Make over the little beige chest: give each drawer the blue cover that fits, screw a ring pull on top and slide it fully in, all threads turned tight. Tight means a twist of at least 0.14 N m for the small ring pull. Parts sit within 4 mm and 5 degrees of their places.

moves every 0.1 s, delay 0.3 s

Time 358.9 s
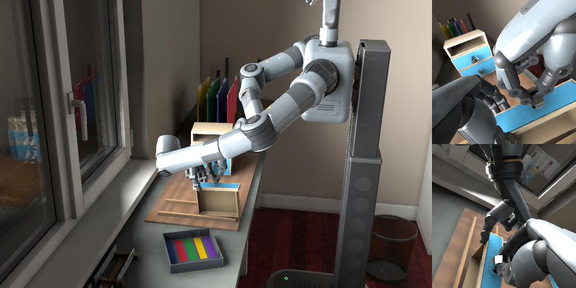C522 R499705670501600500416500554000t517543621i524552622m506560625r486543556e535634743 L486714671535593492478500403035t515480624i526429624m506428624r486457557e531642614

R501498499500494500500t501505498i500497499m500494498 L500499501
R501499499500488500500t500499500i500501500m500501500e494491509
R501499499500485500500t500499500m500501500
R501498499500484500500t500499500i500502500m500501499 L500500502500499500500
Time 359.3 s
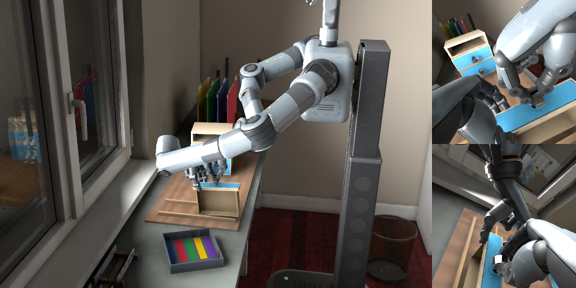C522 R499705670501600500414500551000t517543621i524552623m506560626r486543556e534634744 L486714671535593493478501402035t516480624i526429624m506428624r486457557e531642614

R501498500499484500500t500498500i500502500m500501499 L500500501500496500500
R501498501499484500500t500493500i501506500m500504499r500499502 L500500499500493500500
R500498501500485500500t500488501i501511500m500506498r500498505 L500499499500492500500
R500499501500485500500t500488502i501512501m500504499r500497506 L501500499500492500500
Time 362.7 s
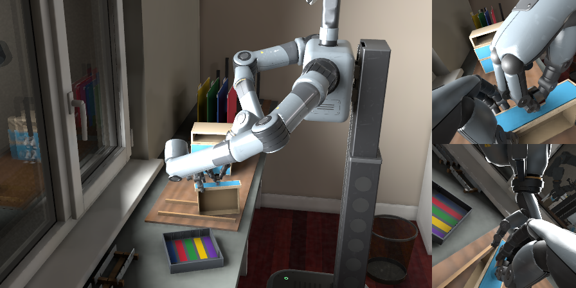C522 R500705671500600500401500487002t515537622i524557624m506555623r487540561e528626760 L486714670535593503507500400035t517480624i526428624m506429624r486457557e539640606

R501500501500502499500
R501500501500506499500
R500500500500510499500r500501499
R500500500500512499500
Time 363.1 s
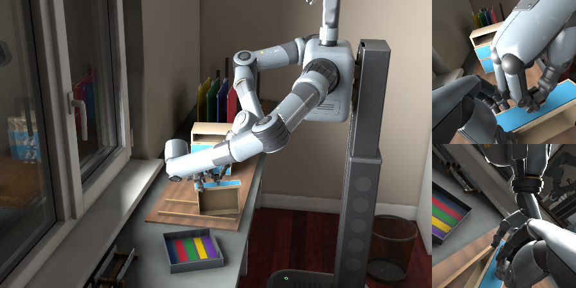C522 R500705671499600500401500488002t515537622i524557624m506555623r487541558e528626760 L486714670536593503508500400035t517480624i526428624m506429624r486457557e539640606

R501501501500513499500t509526488i499485494r500501499
R501501501500513499500e502503490
R501501501501512499500
R501500501501510499500
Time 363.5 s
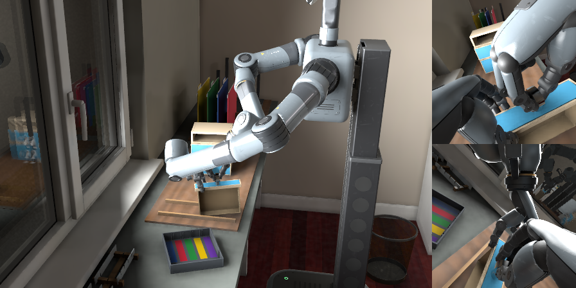C522 R499704671500600500400500501002t514537622i524556624m506556624r487542557e529627758 L486714670536593503508500400035t517480624i526428624m506428624r486457557e539640606

R501500501500507499500t510527487m500485492
R501501501500506499500
R501501501500505499500
R501501501500505499500t511528487i499487494
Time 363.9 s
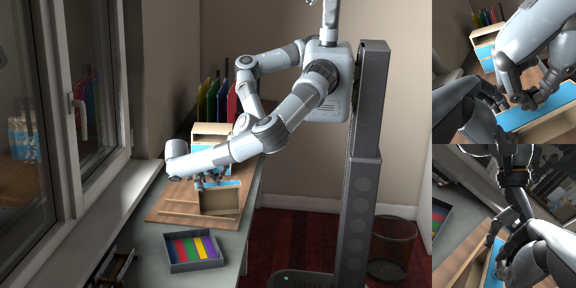C522 R499704671499600500401499517002t513537622i524555624m506557624r486542557e530629754 L486714670536593503507500400035t517480624i526428624m506428624r486457557e539640606

R501500501500506499500
R500500500500500500500 L500500500500500500500
Rt512528487
hold
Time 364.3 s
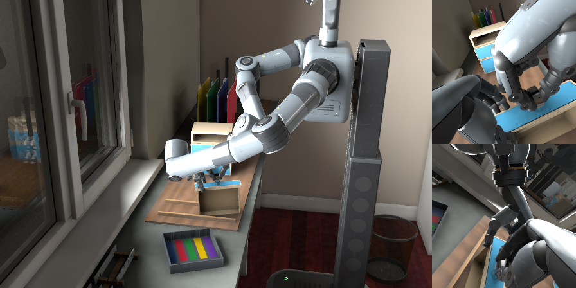C522 R499705671500600500403500523003t513537622i524555623m506557624r486542557e530630752 L486714670536593503507500400035t517480624i526428624m506428624r486457557e539640606

hold
hold
Rt511525489i499488495m500487493 Lt505466489i499516496m500517493
Rt505512496i500495498m500494497 Lt502484497i500507499m499508498
Rt500499500i500501500m500501500 Lt500501500i500499500m500500501
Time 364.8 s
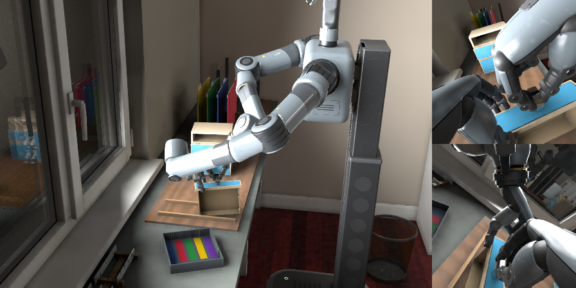C522 R499705671499600500402499520002t514536622i524555623m506556624r486542557e530629753 L487714670536593502507500400035t516480624i526428624m506428624r486457557e538640606

Lm500499500
Rt501499500i500502500m500502500 Lt500502500i500499500m500499500
Rt501499500i500502500m500502500 Lt500502500i500498500m500498499
Rt501497500i500504500m500503500 Lt500503500i500497500m500497500
Rt502493501i501508501m500509500r500499504 Lt501509499i501491500m500491499r500502504
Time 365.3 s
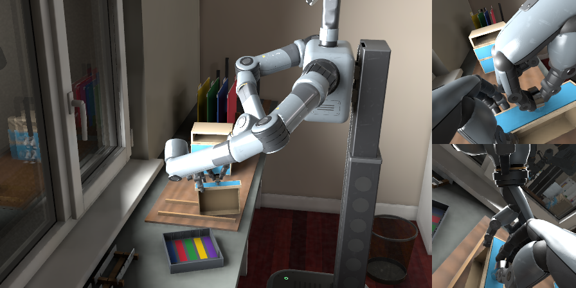C522 R499705671499600500402499520007t513534622i524556624m506558624r486542557e530630753 L487714670536593502507500400040t516482624i526426624m506426625r486457557e539640606

Rt503492501i501508501m500508500r500499505 Lt501507500m500492500r500502506
Rt503493500m500505500r500499505 Lt501504500i500496500m500495500r500502507
Rt502497500r500499505 Lt500499500m500499500r500501505
Rt500501500i500501500r500499505 Lt500499500m500501500r500500504
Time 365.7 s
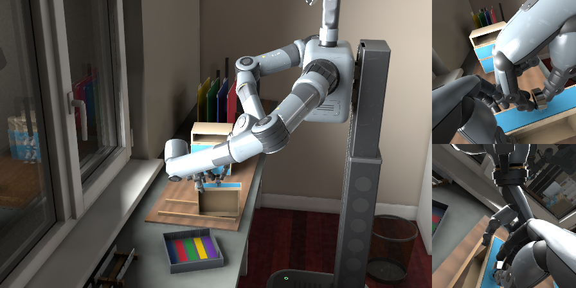C522 R499705671500600500402500521019t515528623i525563624m506564624r487542559e530630753 L486714670536593503507500400052t516488623i527420625m506420625r487459559e539640606

Lt500499500
Rt500502500
hold
hold
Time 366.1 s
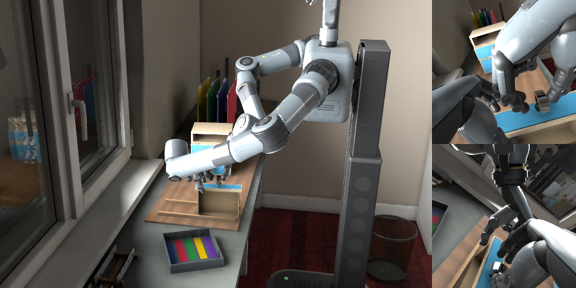C522 R499705671500600500402500521026t517524623i525566625m506567624r487540565e530630753 L486714670536593503507500400055t517489623i527418624m506417625r487460565e539640606

hold
hold
R502493499 Li500499500
R504485498 L500498500
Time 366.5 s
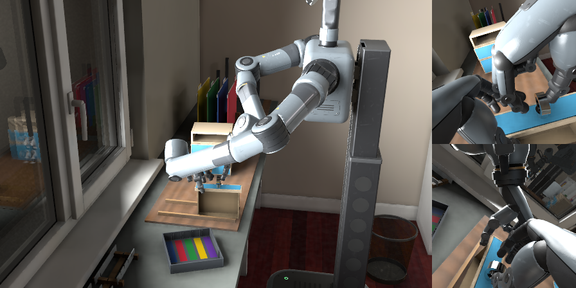C522 R499705671500600500402500521024t517526623i525567625m506567624r487540566e530630753 L486714670536593503507500400055t517489624i527418624m506418625r487459566e539640606

R503478499 L497490500
R501474501 L494482500
R501469508500502501500e495484509 L495481500500501502500
R502466517501504503500 L499484500499503505500
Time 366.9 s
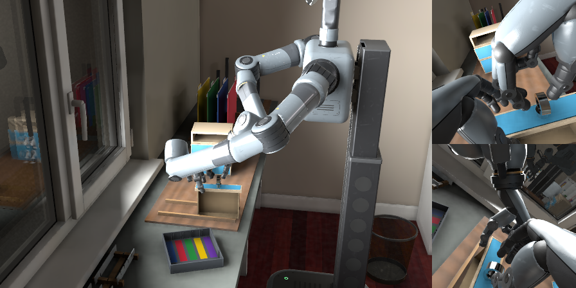C522 R500700670499600500402499521024t517526623i525567625m506567624r487540566e529628753 L486713670536593503507500400055t517489624i527418624m506418625r487459566e538640606

R504470531502506504500 L509491500499505509500
R507477543502507505500 L521498500499507513500
R508485550502507505500e496489537 L533500498499508516500
R508491552502507505500 L539498496500509517500
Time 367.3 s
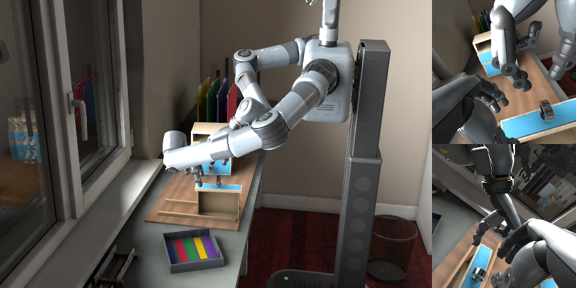C522 R501687675496600500403496525024t517526623i525567625m506567624r487540566e527621760 L485706670531595501504500400055t517489624i527417624m506418625r487459566e540635603

R508495553502508505500e502493540 L536498496501507513500
R507498553502508504500e503482535 L527499498501505508500
R506500553503507504500e504478533 L514501500
R506500553503507504500e507488536 L504501500500501501500
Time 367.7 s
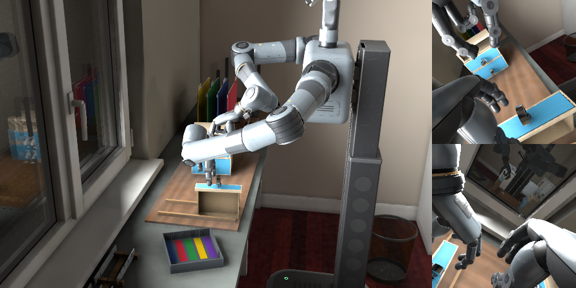C522 R504680697489599503407488534024t517526623i525567625m506567624r487540566e527618777 L498706668507600498492498400055t517489624i527417624m506418625r487459566e552625594

R506499553502506504500e512491538 L499499500500500500500
R507499553503506503500e514492538
R508497551503506503500e516491537
R507496545502505503500e519502539
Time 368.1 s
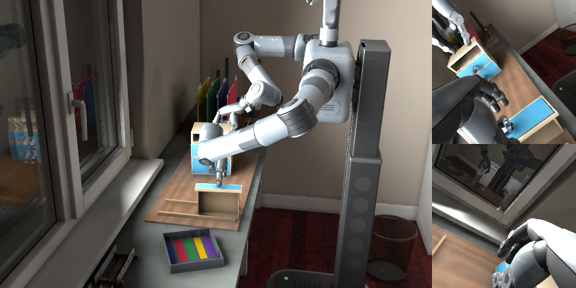C522 R507680720483598508412481544024t517526623i525567625m506567624r487540566e530610794 L503706668502600498489498401055t517489624i527417624m506418625r487459566e555623593

R505496534e527541542
R502496525501502501500e534571538
R501498518501502501500e528557523
Re512523507
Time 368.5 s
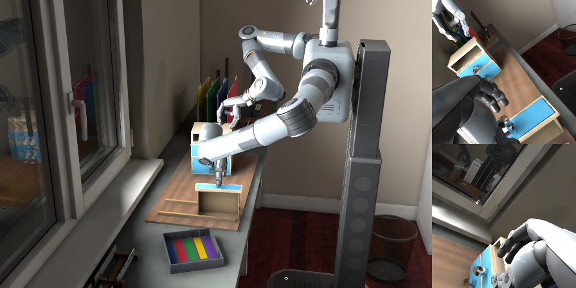C522 R510678739479597511416476549024t517526623i525567625m506567624r487540566e537609807 L503705668502600498489498401055t517489624i527417624m506418625r487459566e555623593

R500500500
hold
hold
L500500501
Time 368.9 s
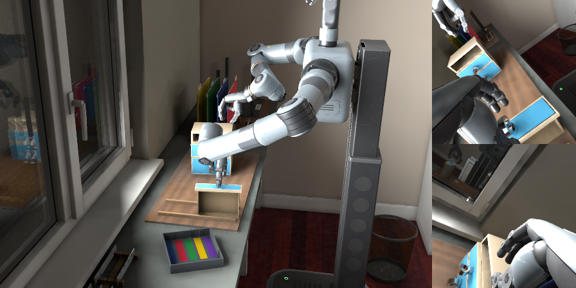C522 R511677747478597513417475550024t517526623i525567625m506567624r487540566e547630818 L503705668502600498489498401055t517489624i527417624m506418625r487459566e555623593

hold
L500500501
hold
hold
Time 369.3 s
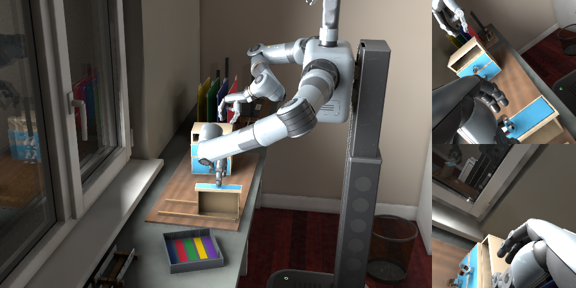C522 R511677747478597513417475550024t517526623i525567625m506567624r487540566e547630817 L503706668502600498489498401055t517489624i527417624m506418625r487459566e555623593

hold
hold
L501506499
L502512498
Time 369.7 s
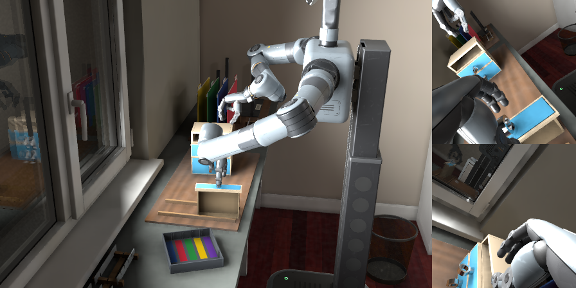C522 R511677747478597513417475550024t517526623i525567625m506567624r487540566e547630817 L503706668502600498489498401055t517489624i527417624m506418625r487459566e555623593

L502514499
L501513499
L500512500
L500510501
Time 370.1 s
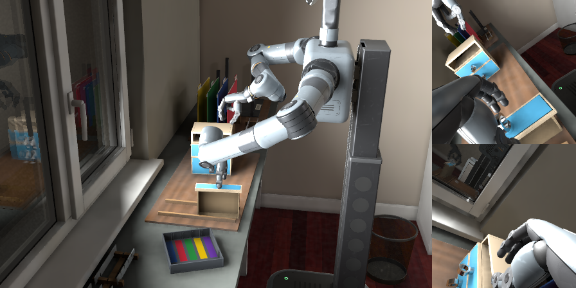C522 R511677747478597513417475550024t517526623i525567625m506567624r487540566e547630817 L504709668502600498489498401055t517489624i527417624m506418625r487459566e555624593

L500506500
hold
hold
hold
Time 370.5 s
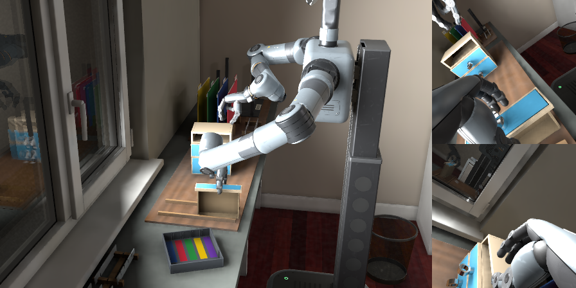C522 R511677747478597513417475550024t517526623i525567625m506567624r487540566e547630817 L504714668502600498489498401055t517489624i527417624m506418625r487459566e554628594

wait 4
Lt500495500i500505500m500505500
hold
Lt500495500i500505500m500505500
Lt500496500i500505500m500505500
Lt500496500i500505500m500505500
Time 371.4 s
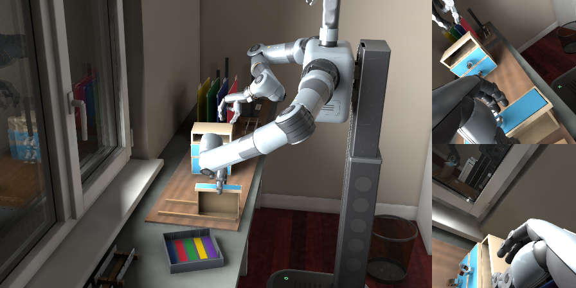C522 R511677747478597513417475550024t517526623i525567625m506567624r487540566e547630817 L504714668502600498489498401048t517486624i526421625m506421625r487459566e554628594

Lt500496500i500505500m500505500
Lt500496500i500505500m500502500
Lt500493499i500503500m500503499
Lt502478495i499509498m500510497r500500498
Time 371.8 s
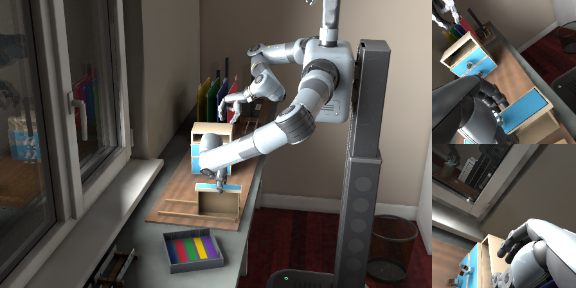C522 R511677747478597513417475550024t517526623i525567625m506567624r487540566e547630817 L504714668502600498489498401039t517482624i526426625m506427625r487459566e554628594

L500500499t503465489i499516496m500516494r500500497
Lt504463487i499518495m500518493
Lt504462486i498520494m500520492r500500497
Lr500500497
hold
Lm500520493r500500497
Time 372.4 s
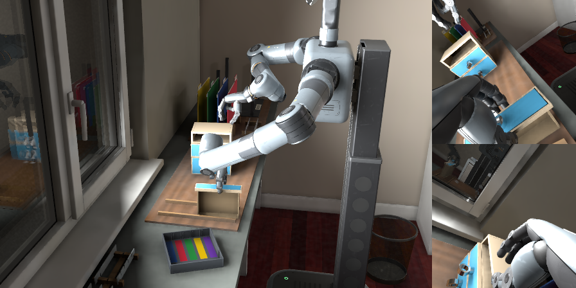C522 R511677747478597513417475550024t517526623i525567625m506567624r487540566e547630817 L504714667502600498489498401035t516479623i526427625m506427624r487459564e554628594

L500494500
L500486500
L500481501499501500500r500499498
L500480502498504500500
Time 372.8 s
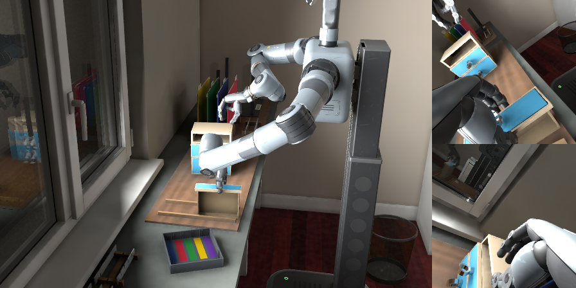C522 R511677747478597513417475550024t517526623i525567625m506567624r487540566e547630817 L504714667502600498489498401035t516479623i526427624m506428624r487459560e555627594

L499482503496510500500
L496485506493517501500t506463486r500499499
L494488509490523503500
L491489512488527505500
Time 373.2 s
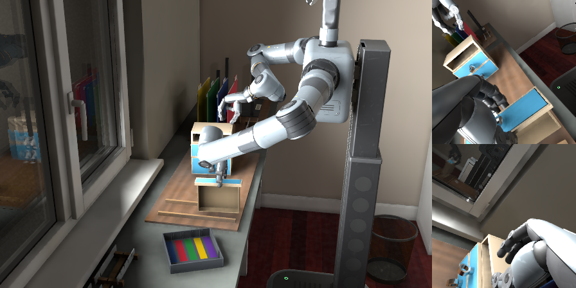C522 R511677747478597513417475550024t517526623i525567625m506567624r487540566e547630817 L503706667502600496485496401035t516479623i526428624m506427625r487458558e553623594

L490490514488528506500
L490491514489529507500
L491492514490529508500
L491492514491529509500
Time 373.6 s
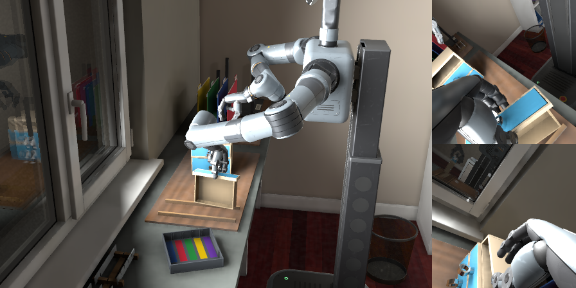C522 R511677746478597513417475550024t517526623i525567625m506567624r487540566e547630817 L501702671495598483456483412035t517479623i526427624m506428625r486458557e545626598

L491492514492529510500
L491493514493529511500
L492494514494528512500
L493494513496528512500
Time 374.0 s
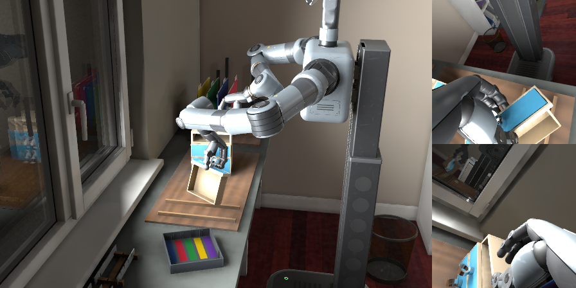C522 R511677747478597513417475550024t517526623i525567625m506567624r487540566e547630817 L496698676474593475426464443035t517479623i526427624m506428625r486458557e533629607

L494494512497529512500
L494495511498528513500
L495495512500528513500
L496496512501529512500
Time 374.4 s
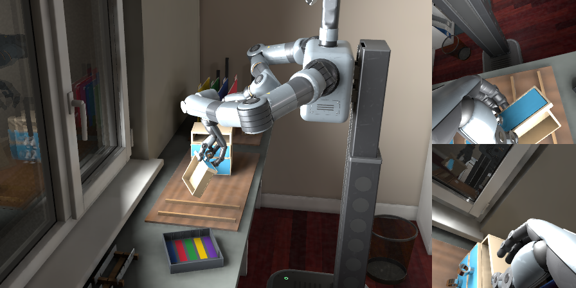C522 R511677747478597513417475550024t517526623i525567625m506567624r487540566e547630817 L491695683449584485417447482035t517479623i526427624m506428625r486458557e527628612

L497497512503529512500
L497498512505529512500
L498498511506528512500
L500499512507529511500
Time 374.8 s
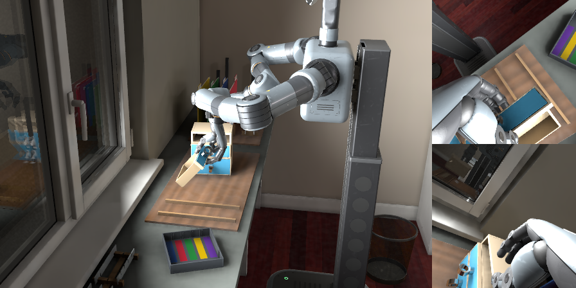C522 R511677747478597513417475550024t517526623i525567625m506567624r487540566e547630817 L487693690431571515432430521035t517479623i526427624m506428625r486458557e528625611

L501501513508529510500
L501502513509529509500
L503503514510529508500
L505505515511529507500e511498493
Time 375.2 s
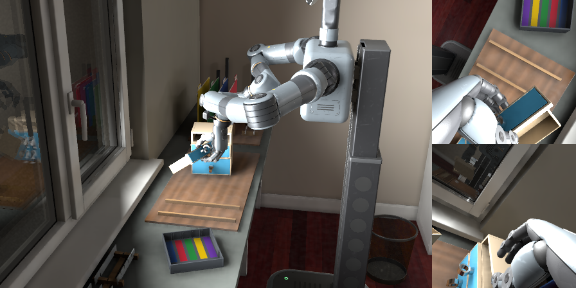C522 R511677747478597513417475550024t517526623i525567625m506567624r487540566e547630817 L487692697435556552458417538035t517479623i526427624m506428625r486458557e534622605

L506506516512529506500e508501495
L506507517512529505500e506510497
L506508518512528503500
L506508519512526502500
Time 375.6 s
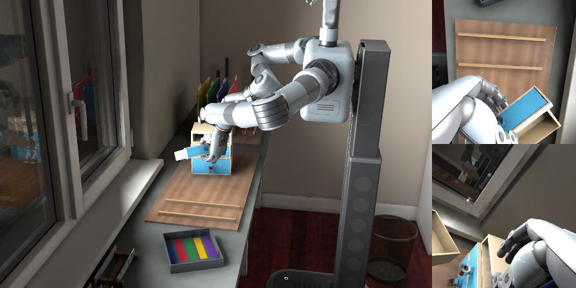C522 R511677747478597513417475550024t517526623i525567625m506567624r487540566e547630817 L489694704460539583485408537035t517479623i526427624m506428625r486458557e539622601

L504505518510521501500
L503502517507514501500
L502500513505508500500
L501500506
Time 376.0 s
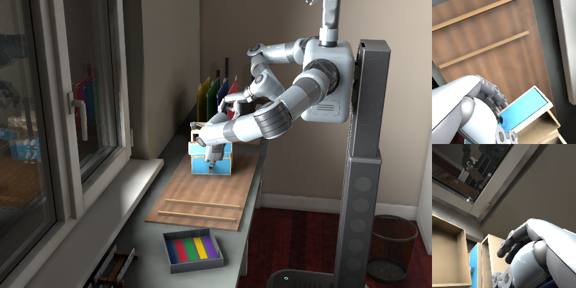C522 R511677747478597513417475550024t517526623i525567625m506567624r487540566e547630817 L493696712492524597500403525035t517479623i526427624m506428625r486458557e539629602

hold
L500499500500500501500
hold
L501500500500500500500
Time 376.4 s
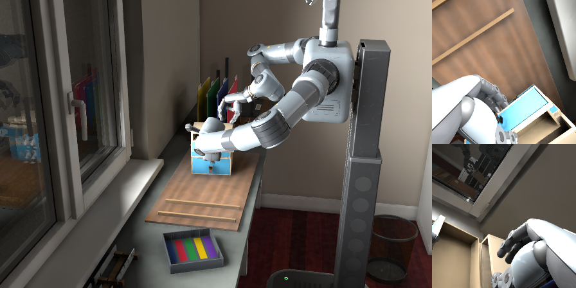C522 R511677747478597513417475550024t517526623i525567625m506567624r487540566e547630817 L494697717506517598503401517035t517479623i526427624m506428625r486458557e538636605

L501500500
hold
hold
L501500500
hold
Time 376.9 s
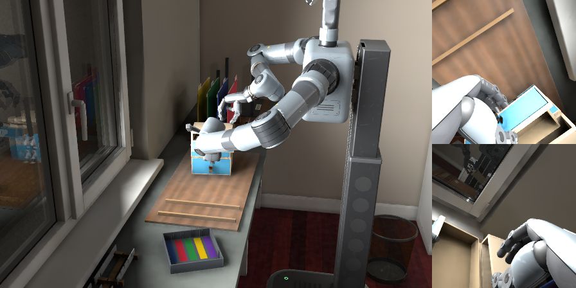C522 R511677747478597513417475550024t517526623i525567625m506567624r487540566e547630817 L494697717506517598504402517035t517479623i526427624m506428625r486458557e538636605

Lt504463486
hold
L499500501
L495501506501500501500
L491502512502499503500
L493502514
L498500512
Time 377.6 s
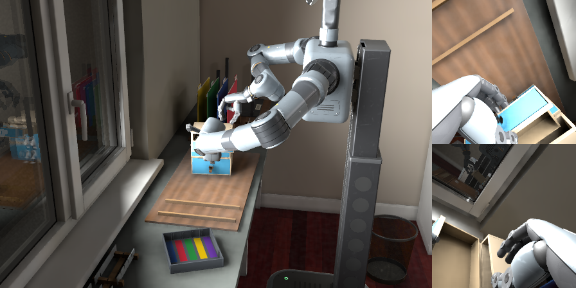C522 R511677747478597513417475550024t517526623i525567625m506567624r487540566e547630817 L493697718505517598504401517035t517479623i526427624m506428625r486458557e538637605

L501499507
hold
hold
hold
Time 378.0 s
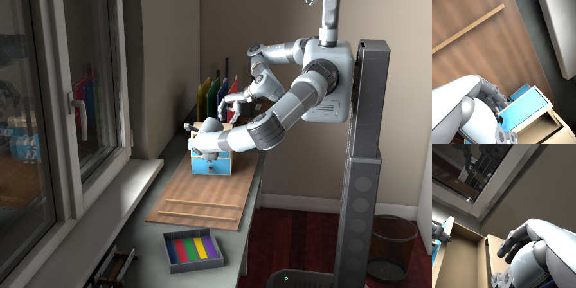C522 R511677747478597513417475550024t517526623i525567625m506567624r487540566e547630817 L491698723504516599506401515035t517479623i526427624m506428625r486458557e536639608

hold
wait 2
L499499500
hold
hold
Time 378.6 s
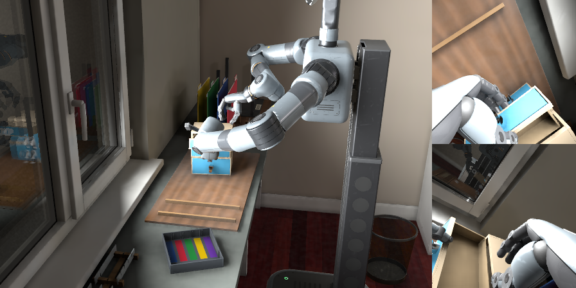C522 R511677747478597513417475550024t517526623i525567625m506567624r487540566e547630817 L492698723504516599506401516035t517479623i526427624m506428625r486458557e535639608

hold
L499501502
L498503503
hold
hold
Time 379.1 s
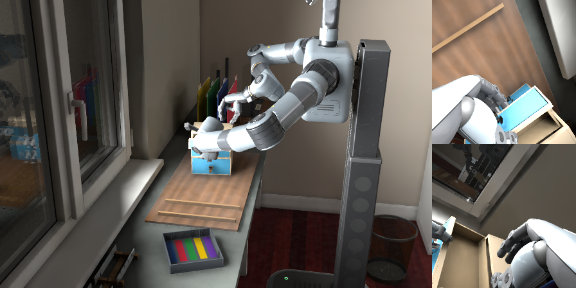C522 R511677747478597513417475550024t517526623i525567625m506567624r487540566e547630817 L491698723504516599506401515035t517479623i526427624m506428625r486458557e535639609

hold
L500499501
L499499502
hold
hold
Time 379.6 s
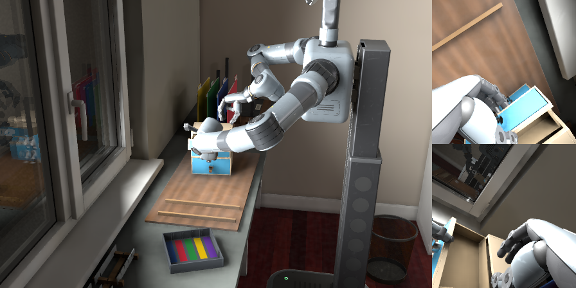C522 R511677747478597513417475550024t517526623i525567625m506567624r487540566e547630817 L491699724504516599506401515035t517479623i526427624m506428625r486458557e535640609

hold
L501499502
L501499504
L502498505
